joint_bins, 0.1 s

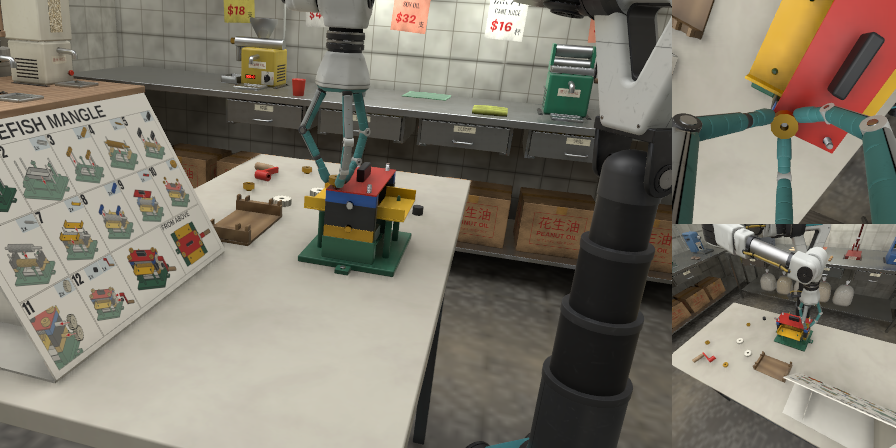R joints 100 43 -111 100 -85 75 92, 493 -141 153, 0 0 -100, -81 59 0, 21, tips 0 -16 198, 15 8 199, -15 9 199. Torso joints 453. Base. Camera 823 756 413, -33 -88 -34, -94 33 6

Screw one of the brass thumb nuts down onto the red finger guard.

129 128 127 128 128 128 172 9 128 128 128 128 128 128 128 128 128 128 128 128 128
